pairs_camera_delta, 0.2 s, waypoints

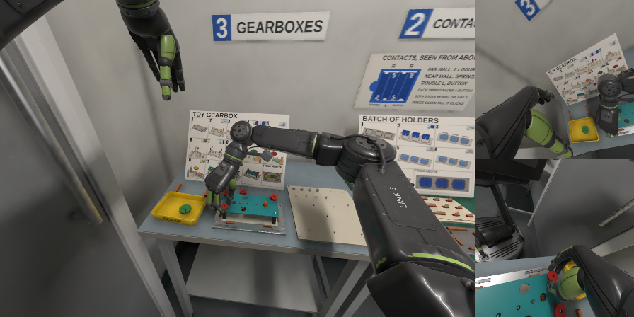R -40 142 524, 4 87 49, -72 36 -59, 16, tips 14 31 124, 25 62 125, 6 64 125, -9 40 60, -21 39 54. L -139 -149 371, 1 87 49, 9 49 -87, 96, tips 15 12 123, 21 -106 124, 4 -106 125, -13 -107 121, -28 -104 102. Base. Camera 445, 0 -87 -50

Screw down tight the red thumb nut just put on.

R: position x=+1 y=+1 z=-1 rotation rx=+0.4 ry=+23.4 rz=+13.4 grip=-15 thumb thumb_x=+3 thumb_y=+17 thumb_z=-5 index index_x=-2 index_y=-8 index_z=-3 middle middle_x=-1 middle_y=-7 middle_z=-3 ring ring_x=-1 ring_y=+0 ring_z=-2 little little_x=+0 little_y=+1 little_z=-1 | L: position x=+0 y=+0 z=+0 thumb thumb_x=+0 thumb_y=-1 thumb_z=+0 index index_x=+0 index_y=+0 index_z=+0 middle middle_x=+0 middle_y=+0 middle_z=+0 ring ring_x=+0 ring_y=+1 ring_z=+0 little little_x=+0 little_y=+1 little_z=+0 | base forward=+0 left=+0 turn_left=+0.0
